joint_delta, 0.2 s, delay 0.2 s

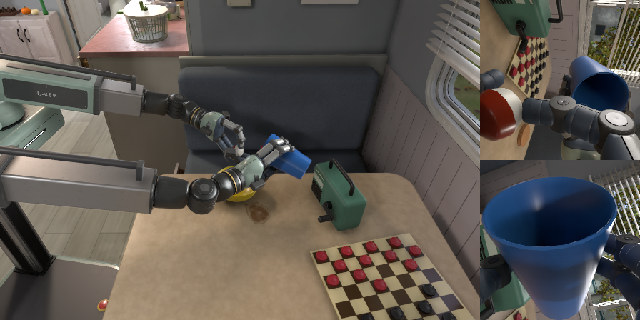R joints -13 77 245 102 -37 -92, 841 165 245, 65 75 -6, 24 -12 96, 59, tips 0 -42 145, 12 35 146, -12 33 146. L joints 19 74 92 90 -38 80, 739 247 214, 92 -34 -21, 20 -7 98, 18, tips 0 -19 121, 12 -55 147, -12 -55 147. Torso joints 644. Camera 845 -494 760, -13 77 -63, 99 16 -1

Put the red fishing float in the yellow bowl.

R563506476379445794485t500509499i500491498m500495499 L472573518075466885484t500491491i500503501m500502499
